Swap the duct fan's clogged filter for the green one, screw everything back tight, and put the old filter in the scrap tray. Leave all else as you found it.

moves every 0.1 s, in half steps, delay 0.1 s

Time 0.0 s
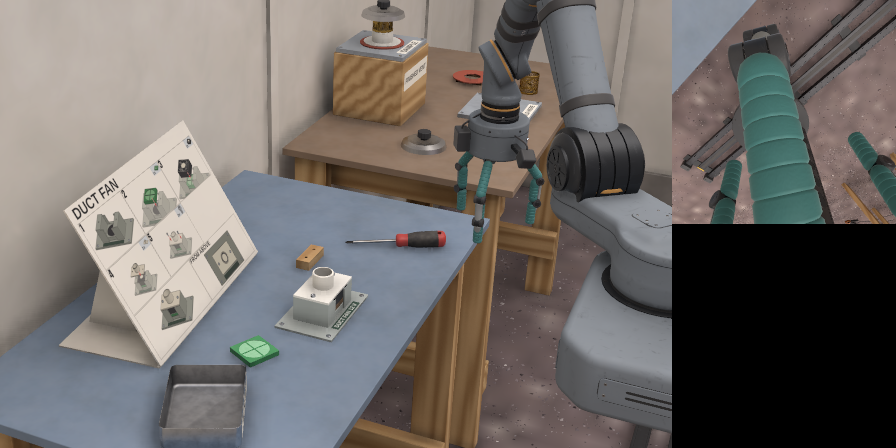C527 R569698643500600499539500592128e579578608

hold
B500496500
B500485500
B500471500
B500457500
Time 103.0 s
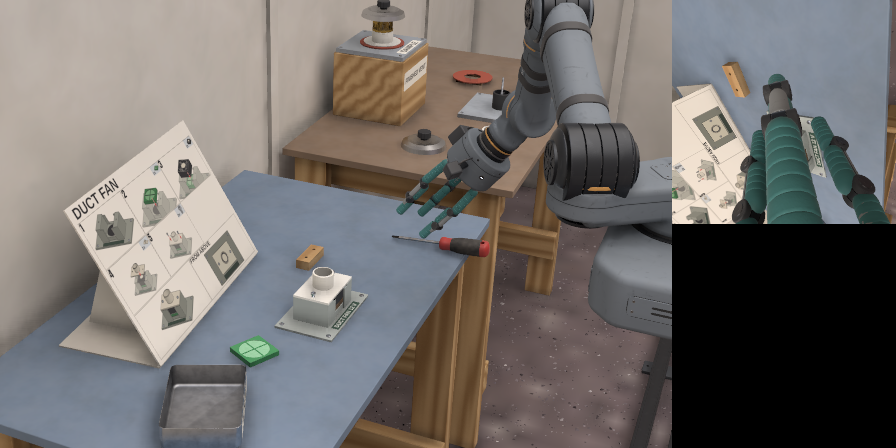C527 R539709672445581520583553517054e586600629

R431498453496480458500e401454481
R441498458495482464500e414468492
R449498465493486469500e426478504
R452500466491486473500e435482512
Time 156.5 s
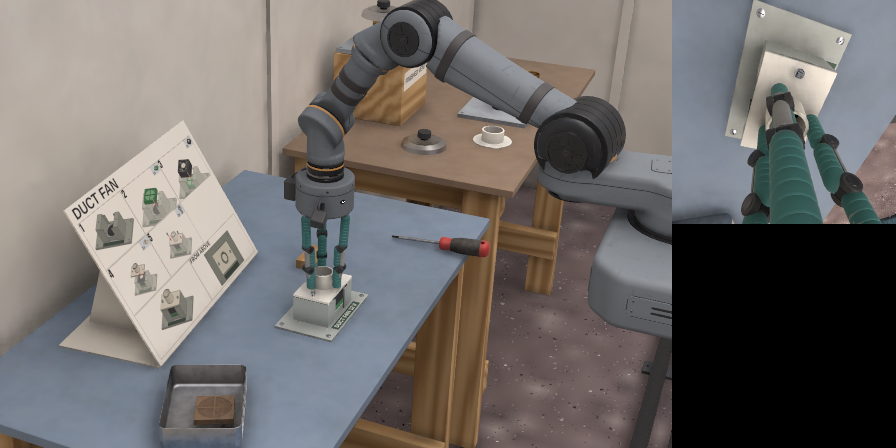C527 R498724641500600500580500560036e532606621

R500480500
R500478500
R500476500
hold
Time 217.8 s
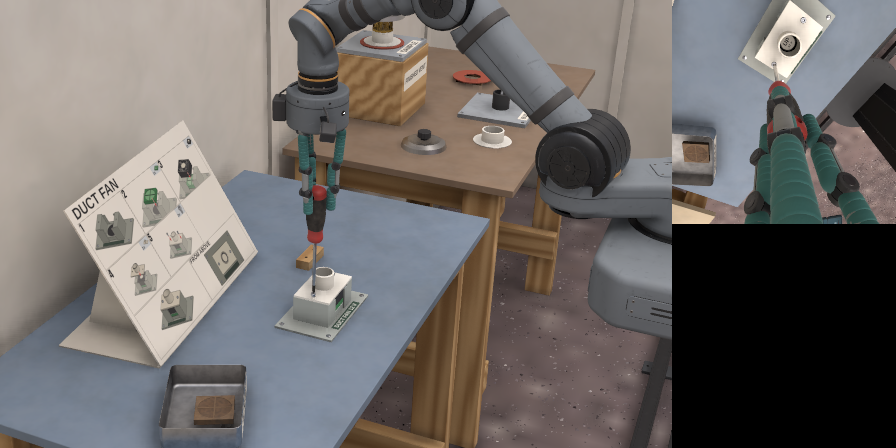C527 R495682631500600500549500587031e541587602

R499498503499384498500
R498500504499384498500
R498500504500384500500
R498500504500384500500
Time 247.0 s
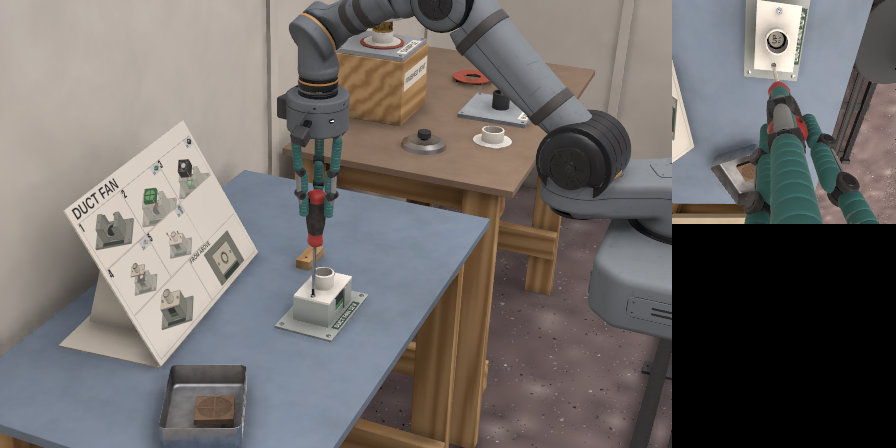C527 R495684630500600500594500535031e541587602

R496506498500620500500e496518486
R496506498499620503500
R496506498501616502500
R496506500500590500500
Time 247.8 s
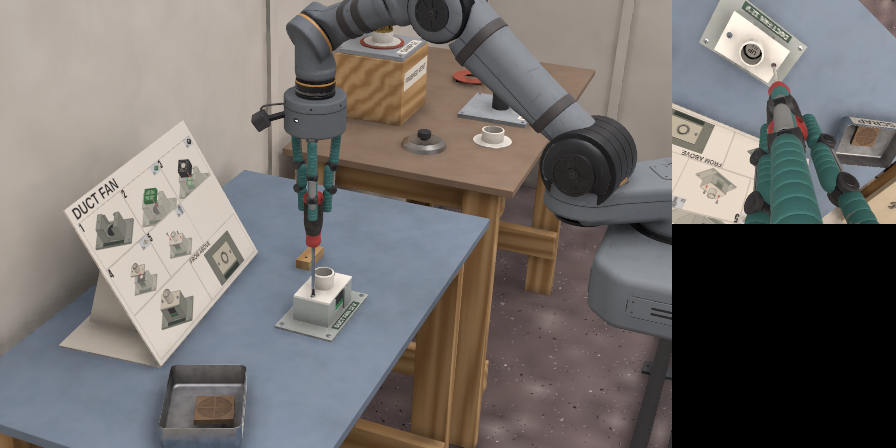C527 R494684630500600500582500443031e540591599

hold
hold
R500498500
R500494500
R501486502500498500500
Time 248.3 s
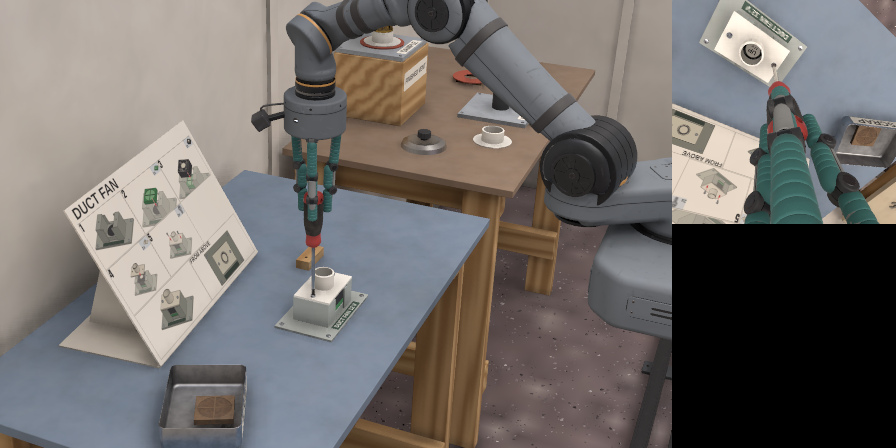C527 R494684630500600500582500443031e540590599

R501478502
R505468509499494503500
R511464519500490504500
R527468535500486512500
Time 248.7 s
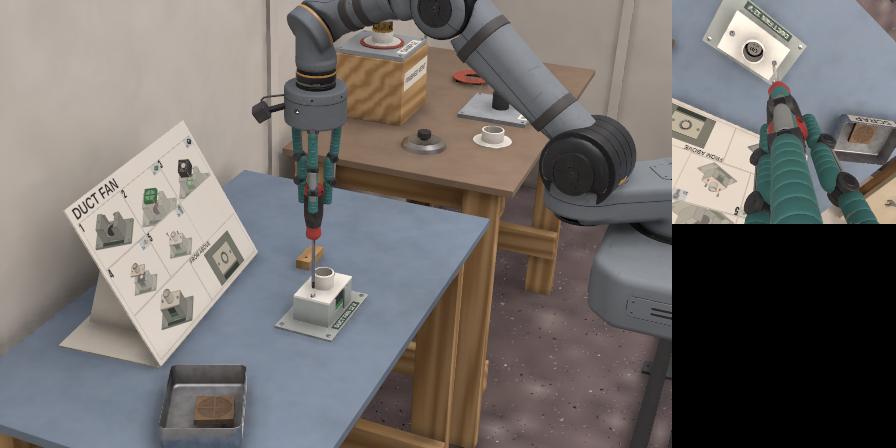C527 R494680630499600501583501445031e542588599

R544476548501484518500
R560488560501480530500
R573500566502480536500
R578510570503482537500
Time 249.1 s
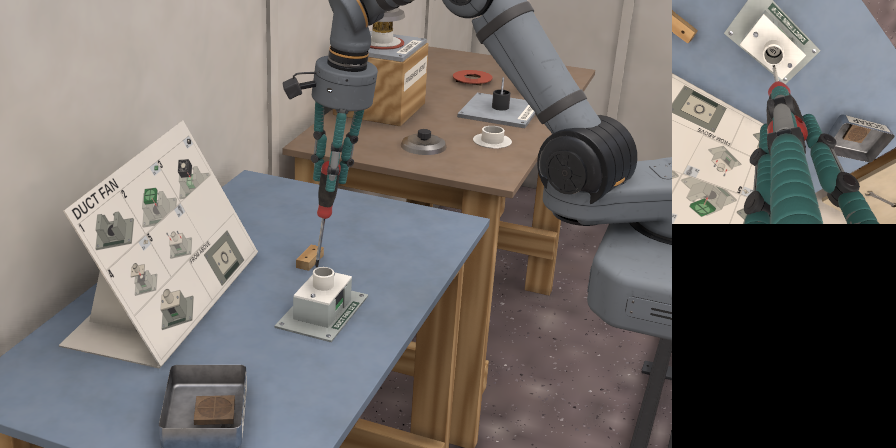C527 R502675640485599500589513456031e553581602

R577516573506482538500
R576524574508482537500e570514552
R576530574508484537500e569532562
R570536572511484538500e568544576
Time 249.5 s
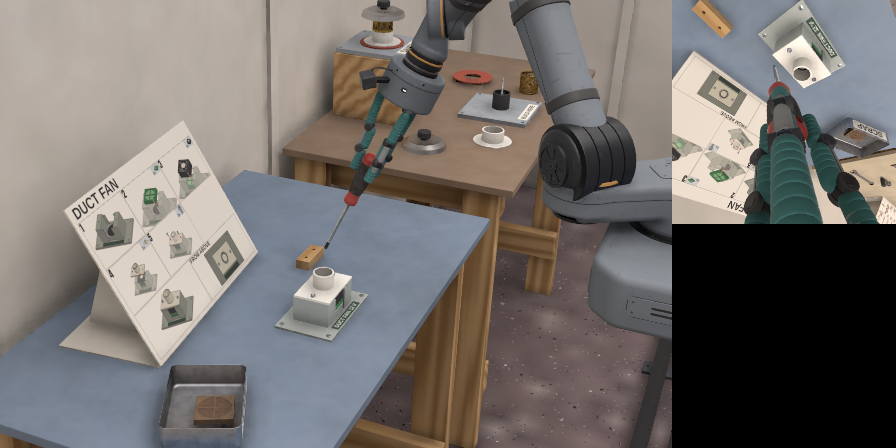C527 R519678656457590499586541468031e570579611

R567542574513484539500
R562548575513484539500
R561550573513486539500
R558556571515488538500
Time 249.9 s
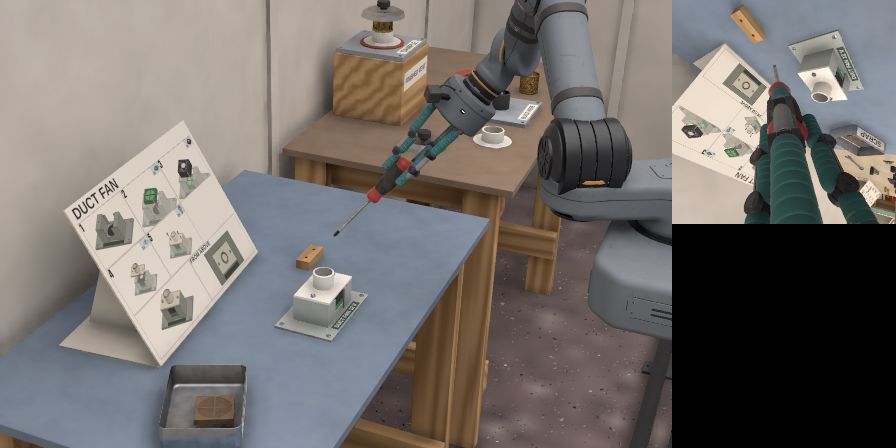C527 R532687672433574499573566481031e585591630

R554560568515490538500
R547566568515492538500
R543570565514492536500
R536570558512496532500
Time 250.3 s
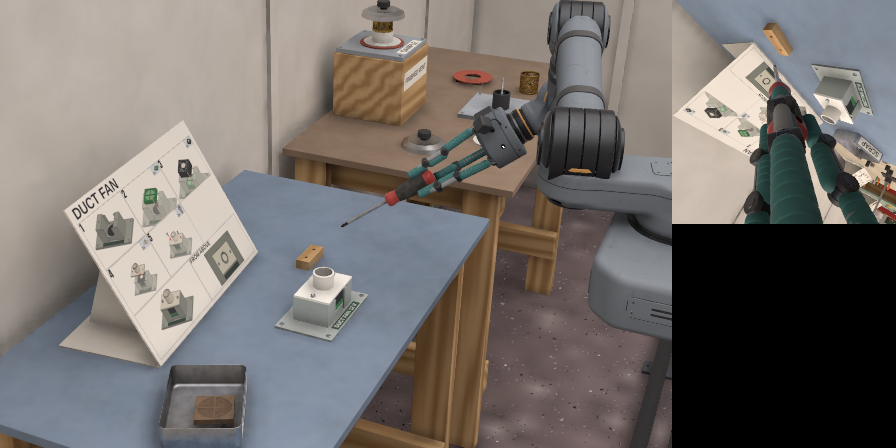C527 R544700688415552499552585493031e601616651

R531570554509498532500
R524566544507500528500
R518564538502502524500
R513560530502502520500
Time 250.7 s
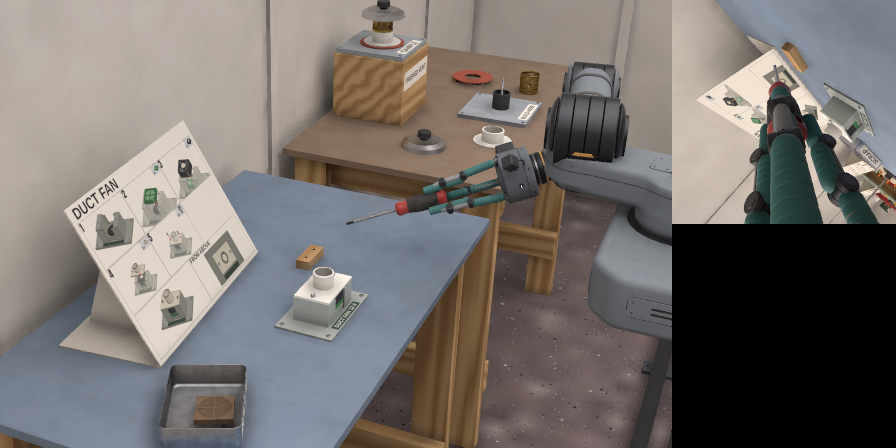C527 R551714700405530498530595500031e613646665

R509556523502502515500
R506550518500502512500
R504544514500500507500
R501538509
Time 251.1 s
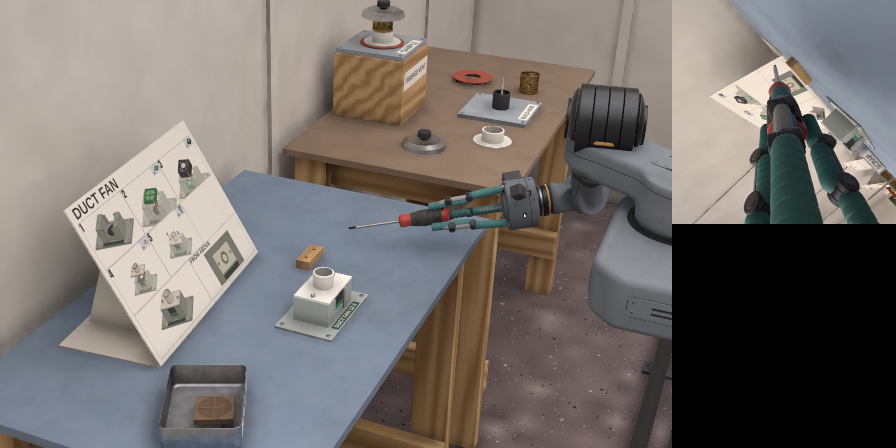C527 R553726705401517499517599500031e618669668

R499534505500502500500
R497528502
R498522501500500500500
R501514502
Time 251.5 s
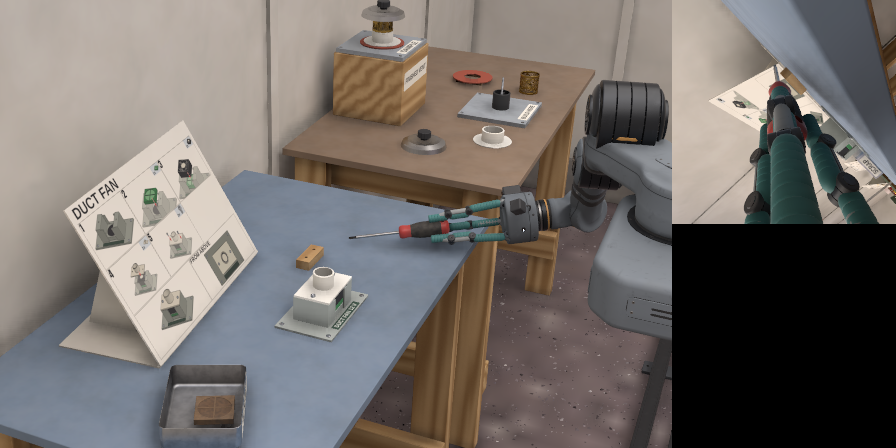C527 R554733706401515499515599500031e621679667

R502508499
R499504498
hold
hold
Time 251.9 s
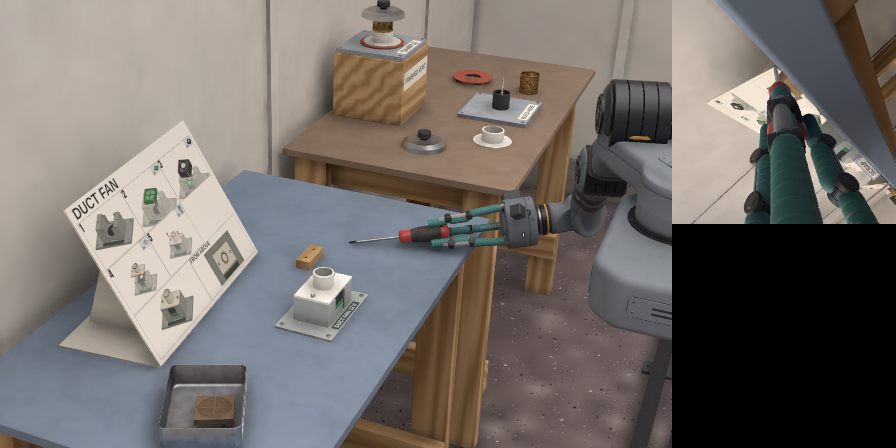C527 R554735707401515499515599500031e623682667

hold
R500500500500500500517
hold
hold
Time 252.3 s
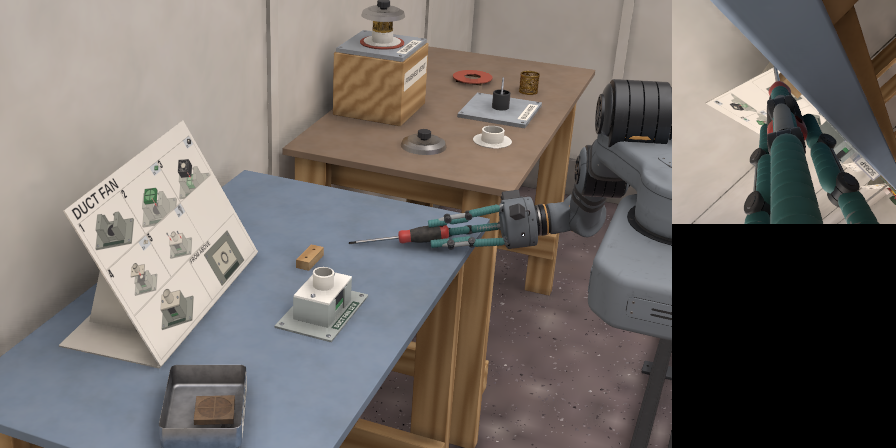C527 R554735707401516499516599500031e623682667

hold
hold
hold
hold
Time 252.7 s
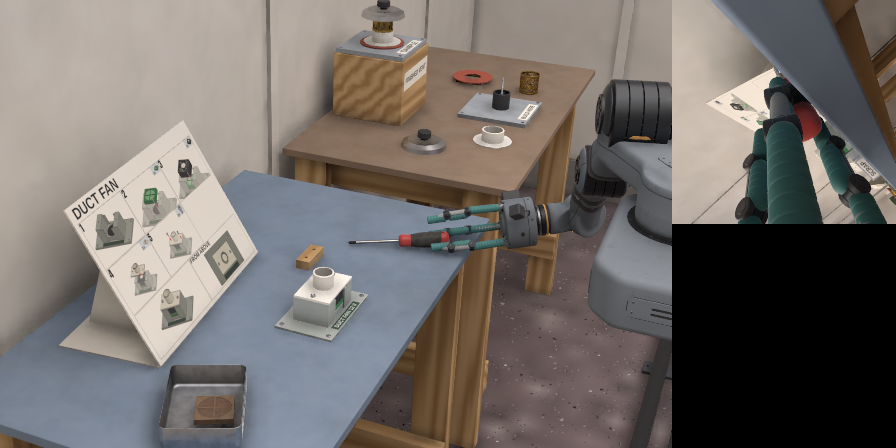C527 R554735707401515499515599500048e623682666

hold
R500496500
R501490502
R503480501
R504468500500500500540
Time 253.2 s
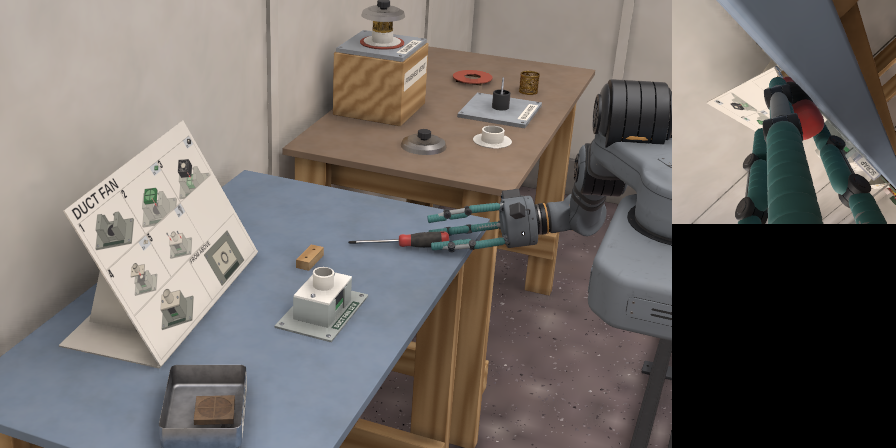C527 R554734707401516499516599500048e622681667

R507454500501500497540e485448502
R512440497500498496540
R520428498499498491540
R525422499498498489536
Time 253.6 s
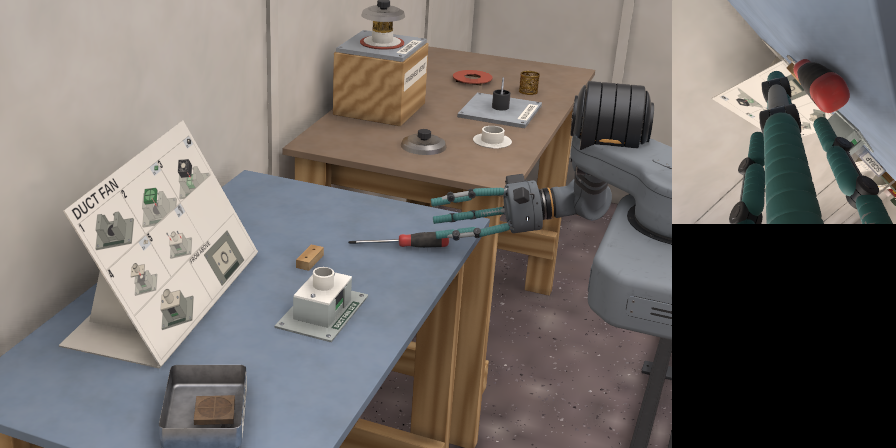C527 R556725707402517500517598501064e619670668

R527418498499498487500
R529418497499498487500
R527428498500498488500
R521442500499498491500
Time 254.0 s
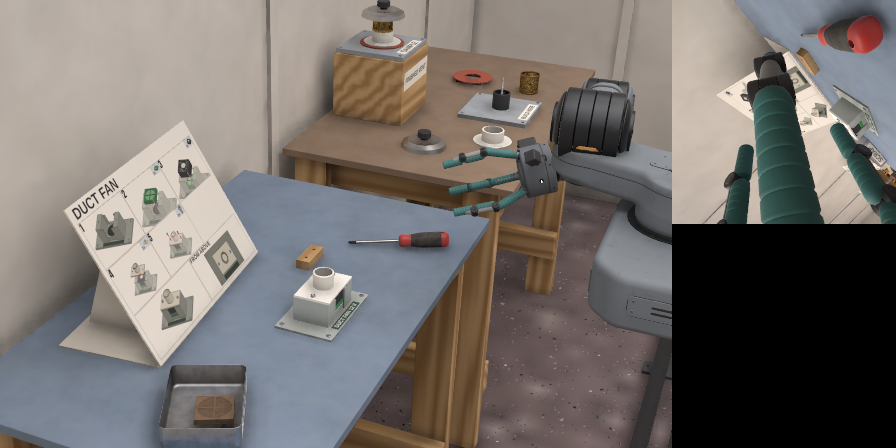C527 R561708707404527500527596500099e619648666

R514460501499496494500
R508476502
R503490501500498500500
R500496500500500500500
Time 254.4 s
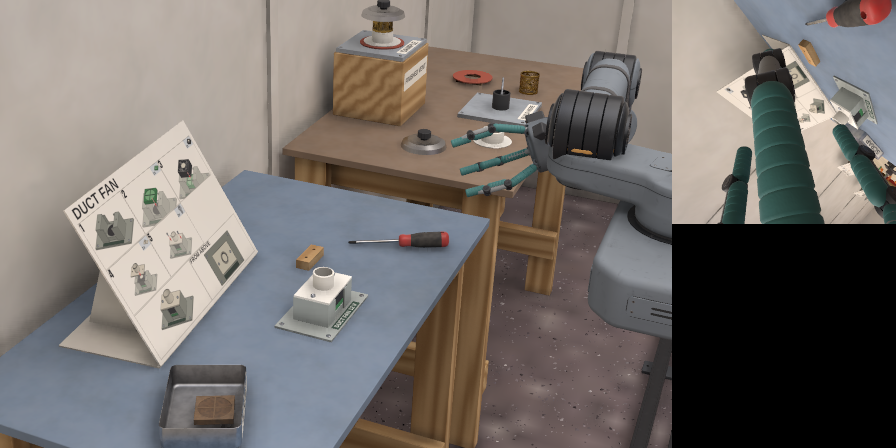C527 R565699707405533499533595501100e620638664

hold
hold
hold
hold
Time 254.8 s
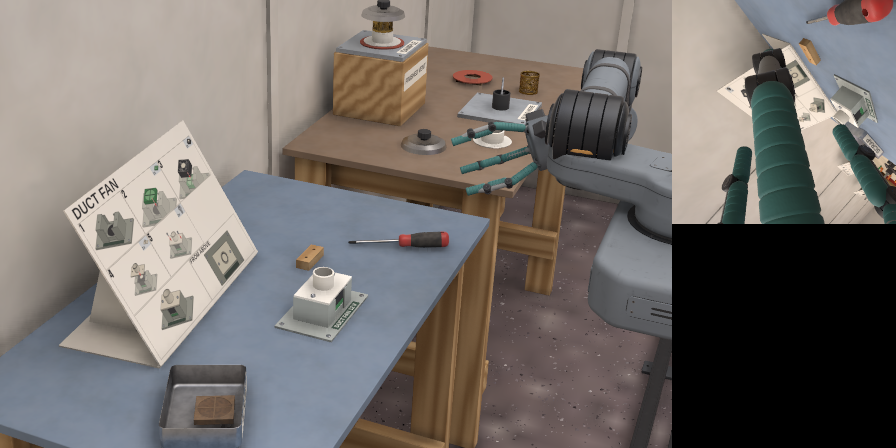C527 R565698707405533499533595501100e620637664

hold
hold
hold
hold
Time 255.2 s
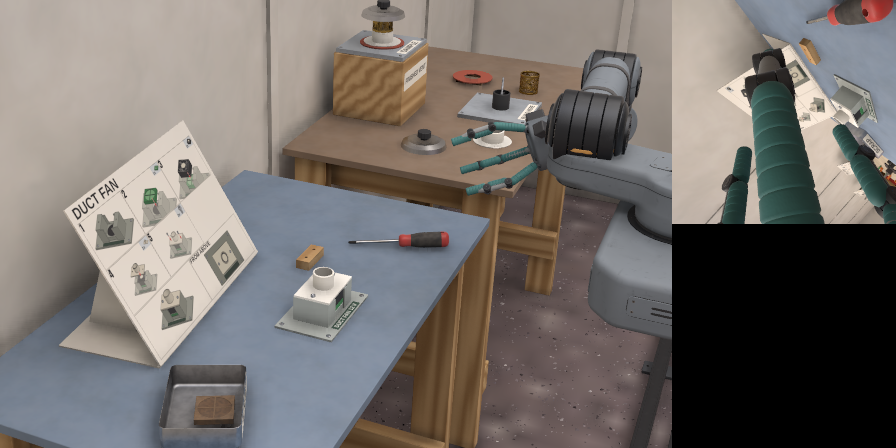C527 R565699707405533499533595501100e620638664

hold
hold
hold
hold
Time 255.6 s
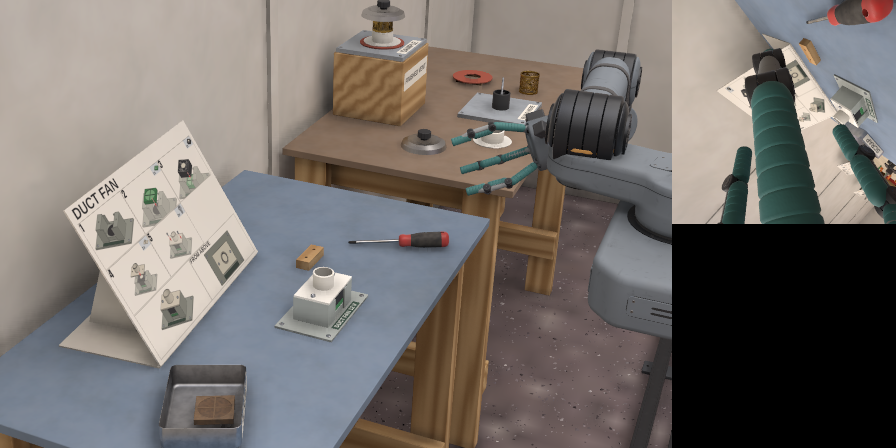C527 R565699707405533499533595501100e620638664

done
